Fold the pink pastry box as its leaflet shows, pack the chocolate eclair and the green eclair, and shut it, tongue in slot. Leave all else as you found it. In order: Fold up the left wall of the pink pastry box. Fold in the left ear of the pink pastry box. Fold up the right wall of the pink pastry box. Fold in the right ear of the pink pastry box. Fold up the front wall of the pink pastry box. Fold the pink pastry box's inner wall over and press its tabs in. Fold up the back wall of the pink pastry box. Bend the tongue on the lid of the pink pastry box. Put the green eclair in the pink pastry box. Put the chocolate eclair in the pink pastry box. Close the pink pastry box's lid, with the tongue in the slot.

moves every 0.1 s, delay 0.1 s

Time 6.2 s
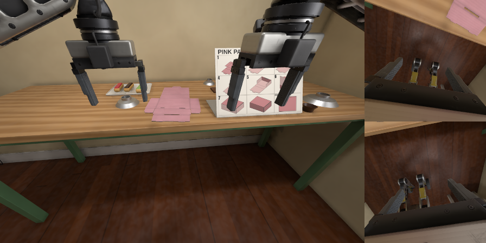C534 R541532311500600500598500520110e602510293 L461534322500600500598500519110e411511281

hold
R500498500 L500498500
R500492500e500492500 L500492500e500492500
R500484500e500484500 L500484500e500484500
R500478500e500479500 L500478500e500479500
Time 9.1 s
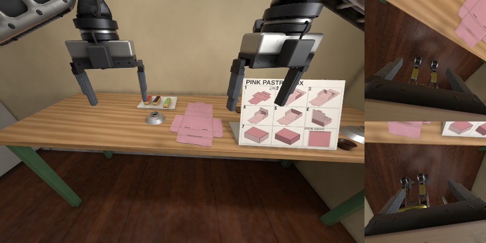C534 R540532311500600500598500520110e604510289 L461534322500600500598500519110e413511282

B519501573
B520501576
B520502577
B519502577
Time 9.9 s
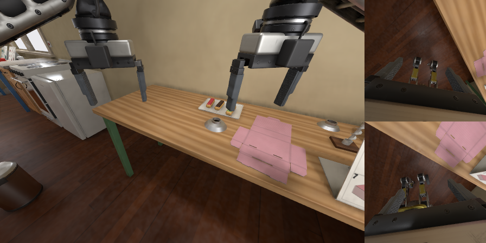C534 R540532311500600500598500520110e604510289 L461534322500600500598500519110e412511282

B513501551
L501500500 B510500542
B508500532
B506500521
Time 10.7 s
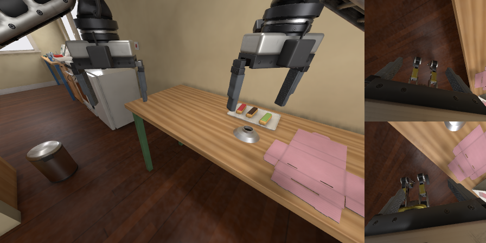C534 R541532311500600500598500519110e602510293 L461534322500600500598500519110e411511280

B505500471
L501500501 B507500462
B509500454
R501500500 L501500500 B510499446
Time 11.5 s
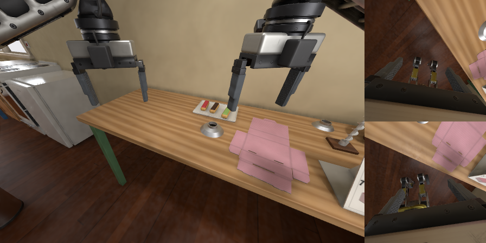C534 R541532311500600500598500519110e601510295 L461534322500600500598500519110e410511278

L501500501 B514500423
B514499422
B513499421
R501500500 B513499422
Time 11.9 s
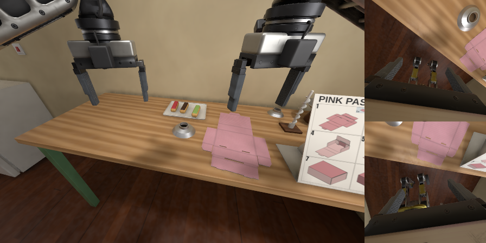C534 R541532311500600500598500520110e600510295 L461534322500600500598500519110e410511277

B513499425
B513499429
B512499433
B510499438
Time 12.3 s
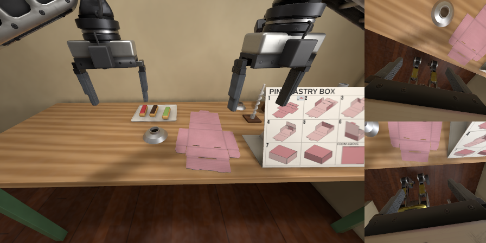C534 R541532311500600500598500520110e601510294 L461534322500600500598500519110e410511278

B509500445
B508500453
L499500499 B507500461
R499500500 L499500499 B506500470
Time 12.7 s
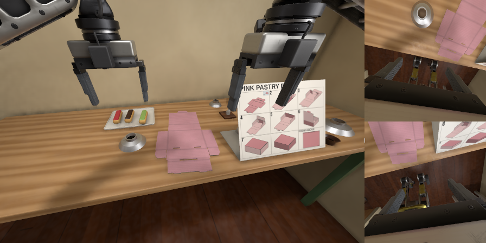C534 R541532311500600500598500520110e602510293 L461534322500600500598500519110e411511279

B504500479
B502500488
R499500500 L499500500
hold
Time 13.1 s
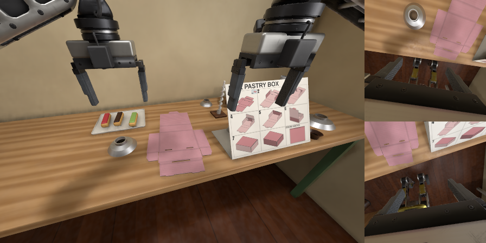C534 R541532311500600500598500520110e602510293 L461534322500600500598500519110e411511281

hold
hold
hold
R492512513500500500495e496496501 L499511507500500499488e498498499
R484525526500501500489e491492504 L498523515500501499473e496498497
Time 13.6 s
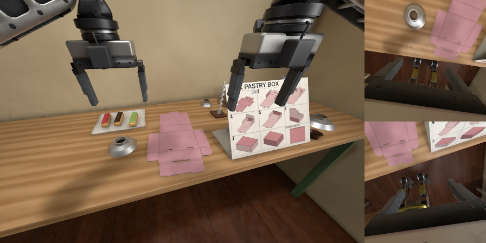C534 R541532311500600500598500520110e602510293 L461534322500600500598500519110e411511281

R480531532e487497510 L496529520500501499500e497499498
R479532533500501500494 L496530521501501499485e499504501
R479532533 L496531521501501498500e500511504
R479533533501501501494 L497532521500501498484
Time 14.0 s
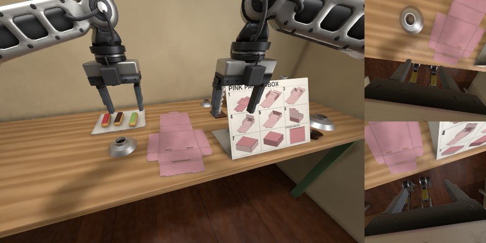C534 R533544324500600499598500518093e596509297 L460546330502600500598498518068e410512281

R479533533 L497532521500501498500
R479533534501501500494 L497532521501501499485
R479533534 L496532521501501499500
R479533534500501500494 L496532521501501498485
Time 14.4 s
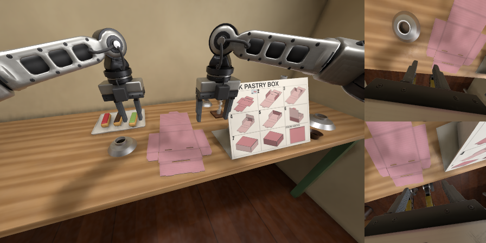C534 R523559338500600500599500517081e586514305 L458560339504600500598496517037e412519284

R479533534 L497532521501501498500
R479532533501501501494 L496531521500501499488
R479531532501501501500e468514511 L497529520500501499500
R481530530501501500496e466512509 L497526518501501499490
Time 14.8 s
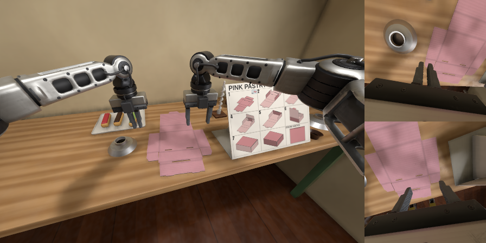C534 R514573353500600499599500515069e573521312 L456575349507600500599493515010e416526287

R482527527501501500500 L497524515501501499500
R485523523 L498520513
R491513514 L499511507
L500503502
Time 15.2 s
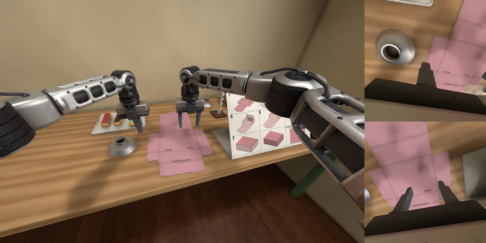C534 R507585365500600499599500514065e558527315 L455585356508600501599492514000e421532289

hold
R500500500 L500500500500500499500
hold
L500499500500500500500
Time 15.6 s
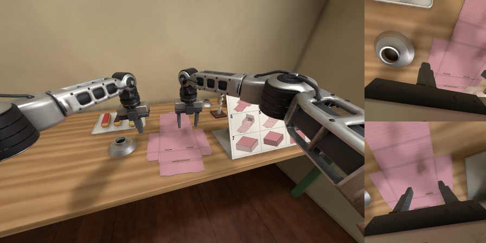C534 R506586366500600500599500514065e557527315 L455586356509600501599491514000e421533290

R499502501 L500500500
R496509505 L500505500500500502500
R493518509500501500500 L500512500500500503500
R492524510 L500516501499500503500
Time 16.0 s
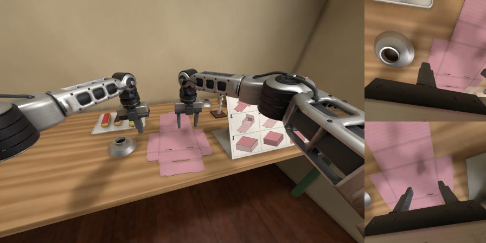C534 R505587367500600500599500514065e555528315 L455587356508600501599492514000e422533290

R493525509 L500517501499500503500
R496522506 L501517500500500504500
R499519502 L500516500500500504500
R500515501 L500514501500500504500
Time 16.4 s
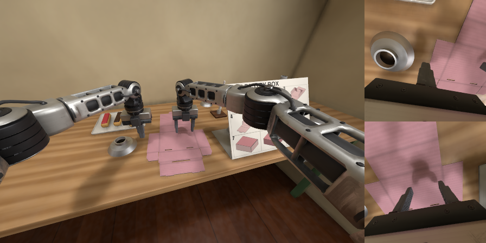C534 R502598371500600500599500513065e548535315 L455594356502600500599498514000e424536291

R500512500 L500513501500500503500
R500510500 L500512500500500502500
R500509500 L500509500500501502500
R500507500 L500505500
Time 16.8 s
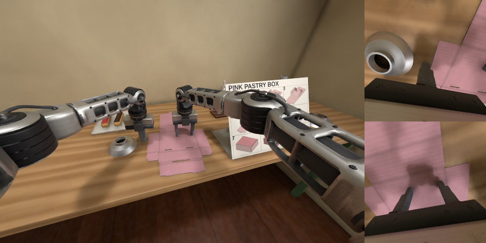C534 R502603371500600500599500513065e547538315 L455600357498600500599502514000e427538291

hold
hold
hold
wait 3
L500501502
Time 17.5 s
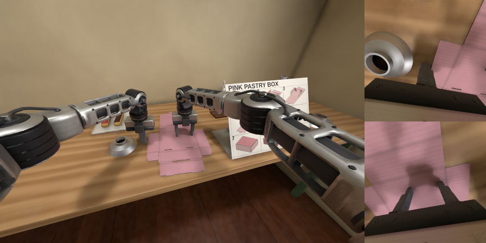C534 R502603371500600500599500513065e547538315 L455601357497600500599503513000e427539292

hold
hold
hold
R500508500 L501506501
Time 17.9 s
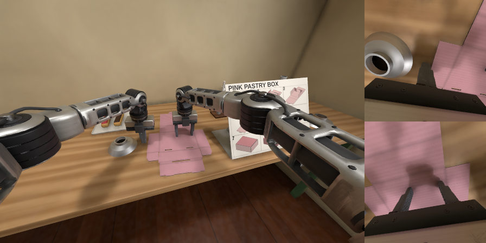C534 R502603371500600500599500513065e547538315 L455601357497600500599503513000e428539292

R500509500 L502510501
L504508501
L506503502
L508503502
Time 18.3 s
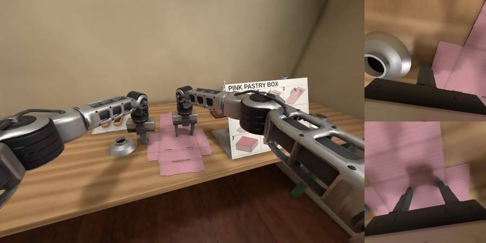C534 R502603371500600500599500513065e547538316 L456604357496600500599504513000e429540292

L509502502
L507497501500500499500
L505493501500500497500
L500494500500500496500
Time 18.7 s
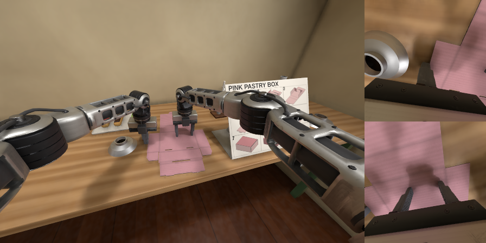C534 R502603371500600500599500513065e547538315 L457603357496600500599504514000e430540292

L495499500
L495505500500500498500
L498510501
L504508502
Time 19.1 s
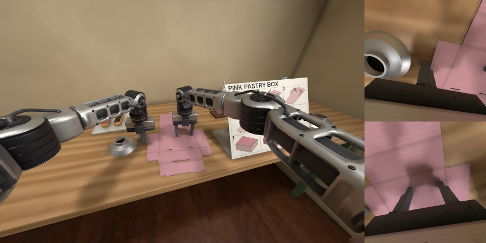C534 R502603371500600500599500513065e547538315 L456602357500600500599500513000e427540292

L508503502500500499500
L508501502501500493500
L507499501501500487500
L506496501502501483500
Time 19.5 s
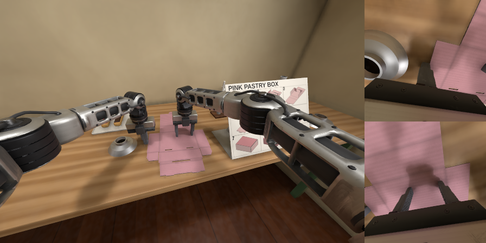C534 R502603371500600500599500513065e547538316 L457604358506600501599494514000e427541292

L507493501502501481500
L508491502502500480500
L510490502502500481500
R499509500 L512490502503501483500
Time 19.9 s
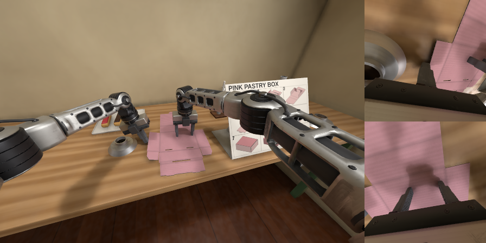C534 R503603371500600500599500513065e547538315 L458601358529596504595471513000e418544288

L515490502502501485500
L518492503501501494500
L522494503500501502500
L528493503499501503500
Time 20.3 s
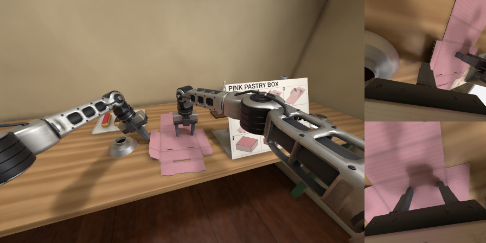C534 R503603372500600501599500513064e547538316 L462596358544590506589456512000e415546287

L529494503499500501500
L523497505
L522503504
L518507503
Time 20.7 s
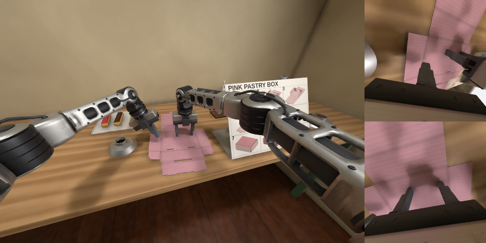C534 R502603372500600501599500513064e547538315 L472594359542591506590458512000e422544290

L511508503
L505506502
L500502499
L491497491
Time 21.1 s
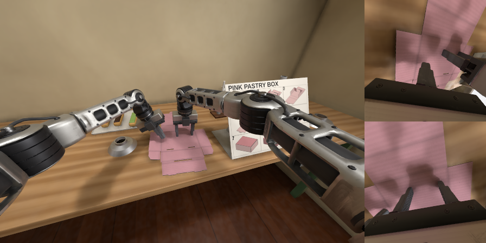C534 R502603372500600501599500513064e547538315 L478597360542591506590458512000e426545291

L482494482
L476498475
L476504471
L485511467
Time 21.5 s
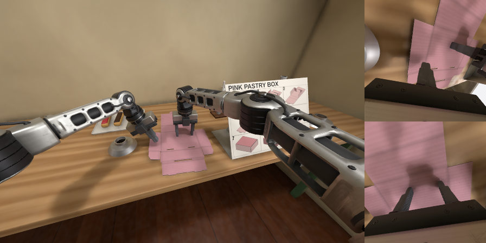C534 R502603372500600501599500513064e547538315 L470596351542591506590458512000e414545286

L495514466e472502482
L503514469e481503486
L508510476e489504491
L516503486
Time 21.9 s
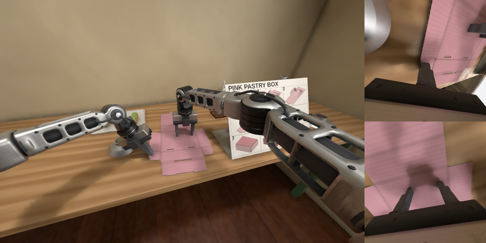C534 R503603372500600501599500513064e547538315 L469601337542591506590458512000e401547278

L522496497
L524493506
L520494512500500501500
L514496518499500505500
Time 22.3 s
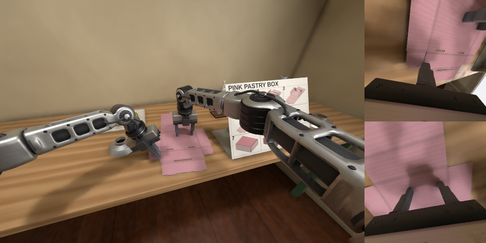C534 R502603372500600501599500513064e547538315 L478599336542591506590458512000e404546280

L509499521498500510500
L505503521498500512500
L500506519499500513500
L495507516499500511500
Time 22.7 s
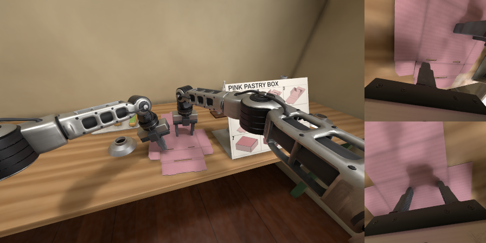C534 R502603372500600501599500513064e547538315 L481599345528596503595472513000e417543288

L493505514499500509500
L495504508
L500501503
L507498503501500495500
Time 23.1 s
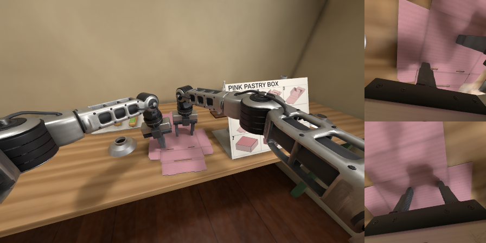C534 R502603372500600501599500513064e547538315 L479600349517598502598482513000e426541291

L516495505502500489500
L519495505502500486500
L518495504501500487500
L511497503501500492500
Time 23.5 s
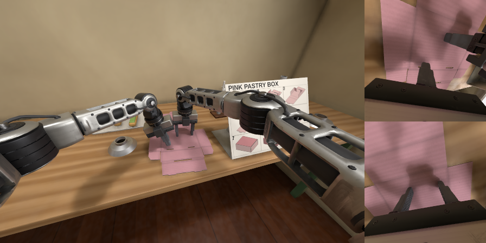C534 R502603372500600501599500513064e547538315 L486598350533594505593467513000e425543291

hold
hold
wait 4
L500502500
hold
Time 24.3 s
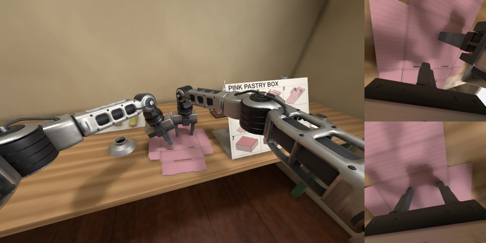C534 R502603372500600501599500513064e547538315 L488597351537593505592463512000e424544290

hold
hold
R498510499 L480500509499500502500
R498511499 L461499517499499505500
L454498520499499505500
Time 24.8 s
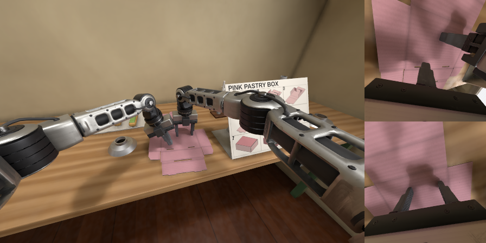C534 R502603372500600501599500513064e546538315 L485598352536593505592464512000e424544290

R499512499 L454500518499500506500
L453502509499500507500
L455505500499500508500
L471511498499500507500
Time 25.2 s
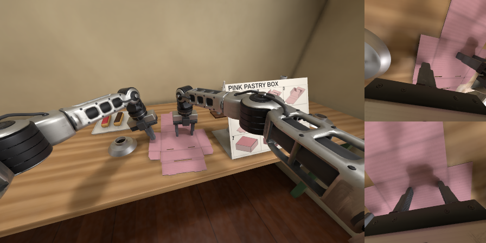C534 R502603372500600501599500513064e547538315 L464597358527596504595473514000e421542290

L490515500499500506500
L500516501499500504500
L504512502499500502500
L508507502
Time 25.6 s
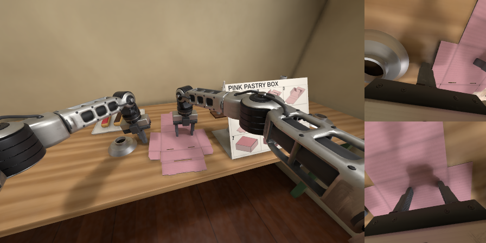C534 R502603372500600501599500513064e546538315 L457602357519598503597481514000e420543289

L510502502500500498500
L510500502501500492500
L508497502502500487500
L508494502502500485500
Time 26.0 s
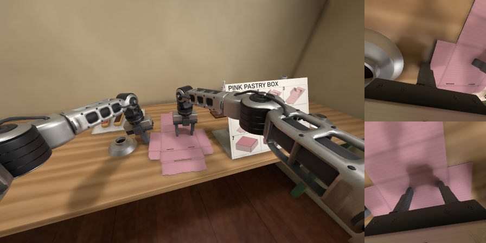C534 R502603372500600501599500513064e547538316 L460603358522597503596478514000e421544290

L510493503502500485500
L512493503502500487500
L513493503502500489500
L512496503
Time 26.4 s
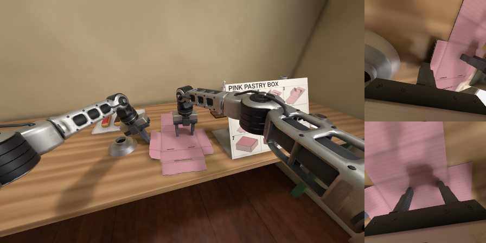C534 R503603372500600501599500513064e547538316 L462600358541591506590459514000e416546287

L509501502500501497500
L507502502
hold
L506501501
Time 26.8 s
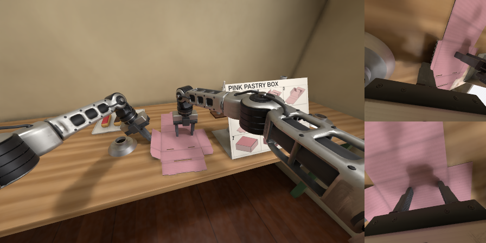C534 R503603372500600501599500513064e547538316 L463598358546589507588454513000e415547287

L510497502500500502500
L516492503499500504500
L522491504499501503500
L525493504
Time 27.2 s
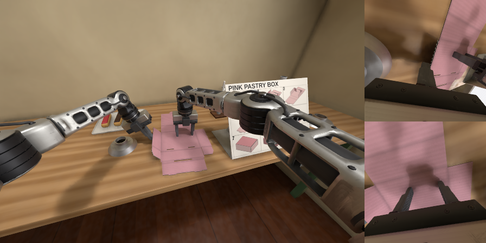C534 R503603372500600501599500513064e547538316 L466596359543590507589457513000e417545288

L526499504500500500500
L526505504
L520508503
L514509502
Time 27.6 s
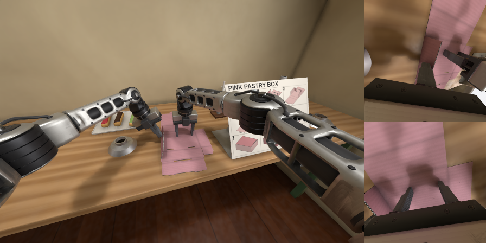C534 R502603372500600501599500513064e547538316 L476595360542591506590458513000e425544291

L508506502
L503502499
L494497491
L485495481
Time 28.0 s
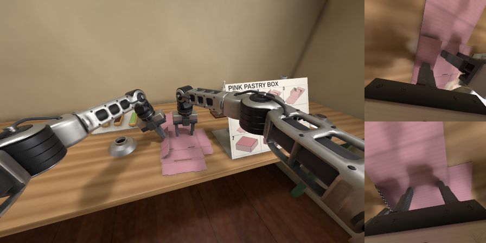C534 R502603372500600501599500513064e547538315 L479597361541591506590458513000e427545291

L477499475
L476506470
L485512467
L495514467e473503483
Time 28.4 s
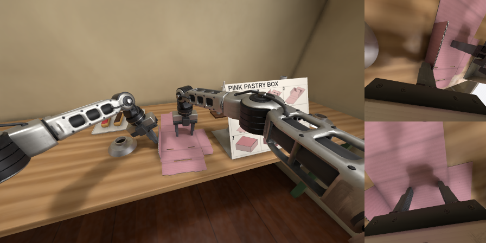C534 R502603372500600501599500513064e547538316 L471596349542591507590458513000e410546285

L503514471
L508511476
L516503487
L522495498
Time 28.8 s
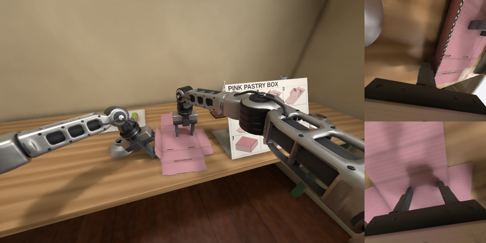C534 R502603372500600501599500513064e547538316 L471601337542591507590458513000e401548278

L523493506
L520494512499500501500
L516495518499500505500
L510498522499500510500
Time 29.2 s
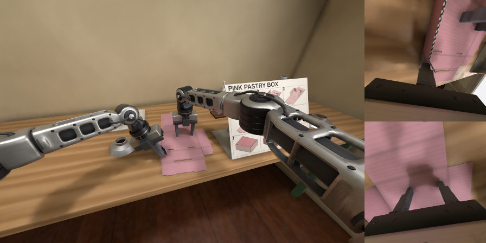C534 R503603372500600501599500513064e547538316 L481599337541591506590459513000e408546283

L504503522498500512500
L500507520498500512500
L494508519499500511500
L493506515499500509500
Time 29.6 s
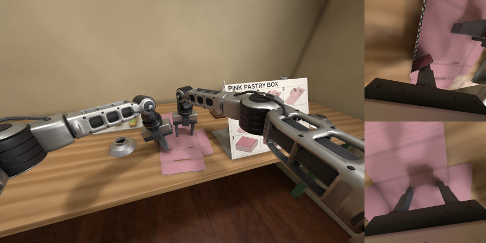C534 R502603372500600501599500512064e546538316 L483599345528596504595472514000e422542290

L495504509500500505500
L499502504500500501500
L507499503501500494500
L516496504502500489500
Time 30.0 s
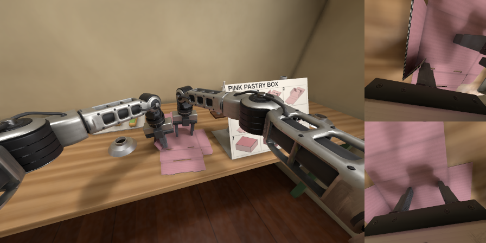C534 R502603372500600501599500513064e546538315 L481601349517598503597482514000e428541292

L519495505502500487500
L518495505501500487500
L510497503500500492500
L503500502
